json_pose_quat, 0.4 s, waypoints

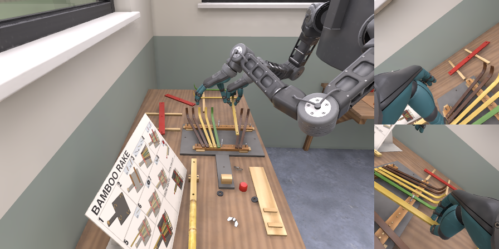R 416 -139 107, 0 -2 -100, 100 -3 0, 8, tips 15 36 124, 23 59 125, 6 59 125, -10 42 57. L 548 60 220, 0 0 -100, -100 0 0, 96, tips 15 12 123, 21 -106 124, 4 -106 125, -13 -107 122. Base. Camera 623 936 650, 3 -84 -54, -100 -3 0
{"right": {"position": [0.416, -0.139, 0.107], "rotation": [0.009, 0.718, 0.696, -0.007], "gripper": 0.008, "thumb": [0.015, 0.036, 0.124], "index": [0.023, 0.059, 0.125], "middle": [0.006, 0.059, 0.125], "ring": [-0.010, 0.042, 0.057]}, "left": {"position": [0.548, 0.060, 0.220], "rotation": [0.000, 0.707, -0.707, -0.001], "gripper": 0.096, "thumb": [0.015, 0.012, 0.123], "index": [0.021, -0.106, 0.124], "middle": [0.004, -0.106, 0.125], "ring": [-0.013, -0.107, 0.122]}, "base": [0.000, 0.000, 0.000]}

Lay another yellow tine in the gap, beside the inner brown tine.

{"right": {"position": [0.400, -0.124, 0.065], "rotation": [0.013, 0.769, 0.639, -0.012], "gripper": 0.000, "thumb": [0.016, 0.049, 0.119], "index": [0.023, 0.051, 0.123], "middle": [0.005, 0.051, 0.122], "ring": [-0.010, 0.042, 0.056]}, "left": {"rotation": [0.000, 0.707, -0.707, 0.000]}}
